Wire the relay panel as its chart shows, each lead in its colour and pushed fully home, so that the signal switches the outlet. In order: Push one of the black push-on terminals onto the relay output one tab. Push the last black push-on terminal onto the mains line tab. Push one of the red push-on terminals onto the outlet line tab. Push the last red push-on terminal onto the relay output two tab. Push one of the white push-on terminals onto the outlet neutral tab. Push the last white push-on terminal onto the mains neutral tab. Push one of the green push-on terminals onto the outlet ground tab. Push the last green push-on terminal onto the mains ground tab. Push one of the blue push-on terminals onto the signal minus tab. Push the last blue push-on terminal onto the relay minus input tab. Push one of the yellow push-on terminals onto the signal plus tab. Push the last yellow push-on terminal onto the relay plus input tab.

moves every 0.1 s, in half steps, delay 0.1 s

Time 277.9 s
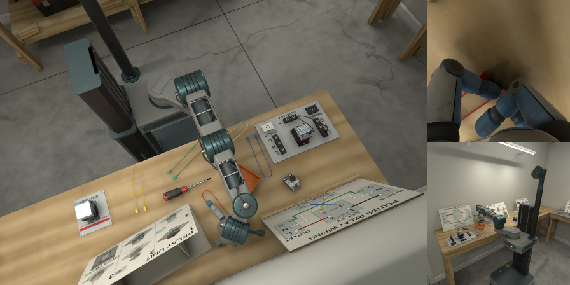C568 R494786275492599509423500437004t500490629i477500598m500513629r369500631e487721336

Rt500503501
Rt500503501
Rm500498499
hold
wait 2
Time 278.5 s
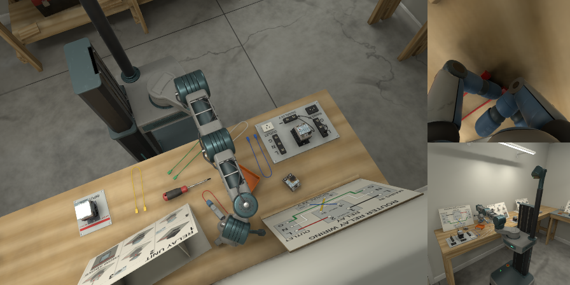C568 R494786275492599509423500437003t500492631i477500598m500514631r369500631e487720336

hold
R496504498
R496500498
R496494498
R496486498
R499476498
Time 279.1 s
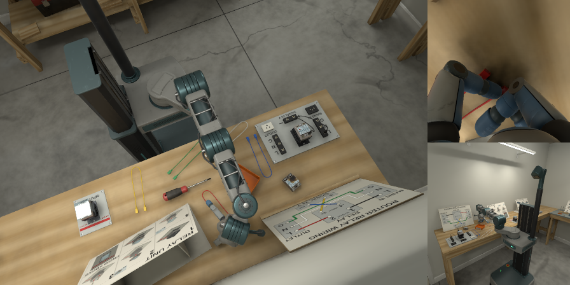C568 R494785275492599509422500437002t500493632i477500598m500514631r369500631e486719336

R500468500t500502500
R501468502
R500472500t500502501
R500480500
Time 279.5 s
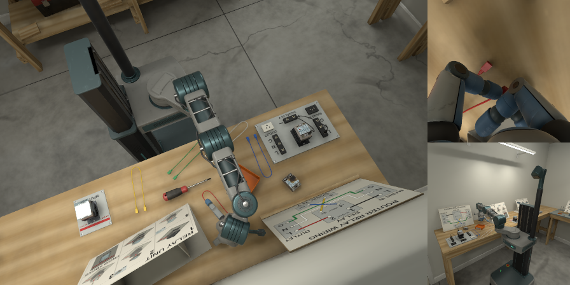C568 R494779275492599509422500437001t500494632i477500598m500514632r369500631e486714336

R500488500
hold
hold
hold
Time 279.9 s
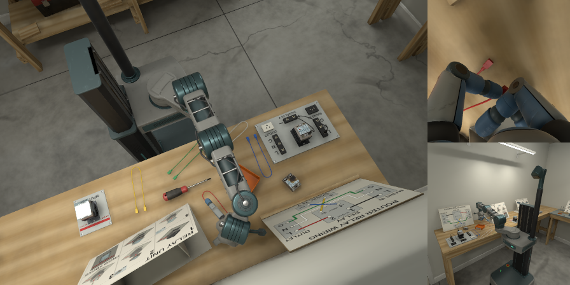C568 R494777275492599509422500437002t500494634i477500598m500514632r369500631e485711335

Rt500505502m500497501
hold
Rt500505501m500496500
Rm500494497
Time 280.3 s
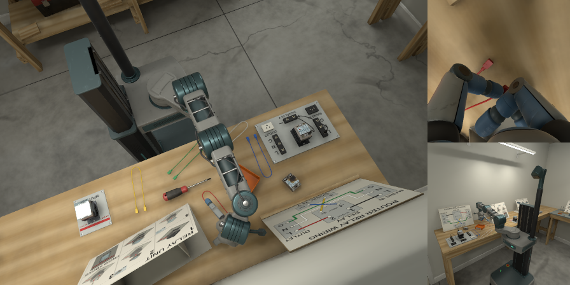C568 R494777275492599509422500437000t500496637i477500598m500516635r369500631e485711335

Rm500493495
Rt500502498
hold
hold
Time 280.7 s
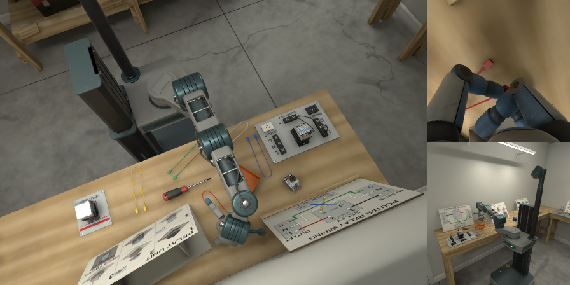C568 R494777275492599509422500437000t500497637i477500598m500515636r369500631e485711335

hold
R498492501
R498480501
R500462503496498501500
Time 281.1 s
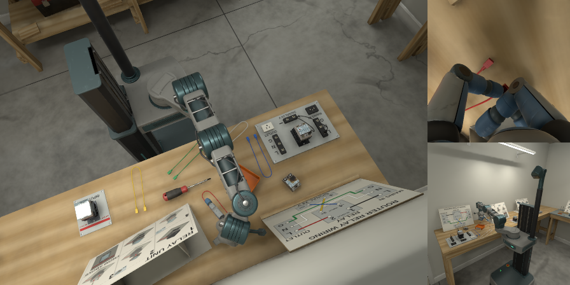C568 R494776275492599509422500437000t500496638i477500598m500514634r369500631e485710335

R501444507490498503500
R502426516482496507500
R499414521476494509500
R499410524472494510500
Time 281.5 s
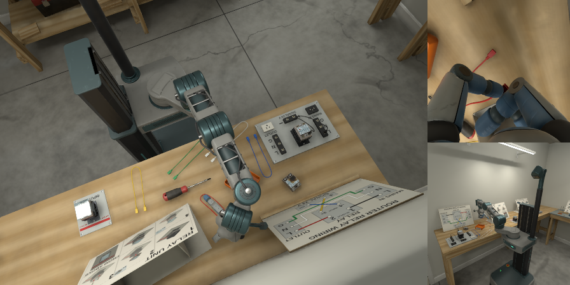C568 R494763276490599500424492436000t500496638i477500598m500514634r369500631e486701341

R498408527470494511500
R500408528470492514500
R498408527470492514500
R498408527470494514500
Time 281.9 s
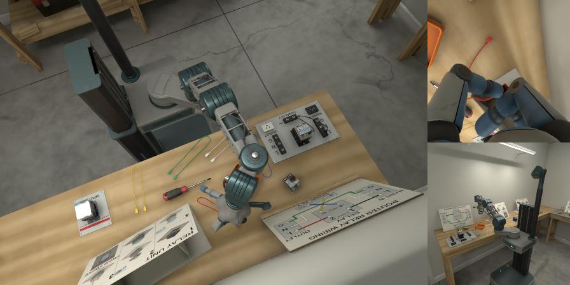C568 R493744281483596478429473435000t500496638i477500598m500514634r369500631e489688358

R498410527472492512500e508462571
R500420526477484510500
R500430523482474509500
R502440522488462507500
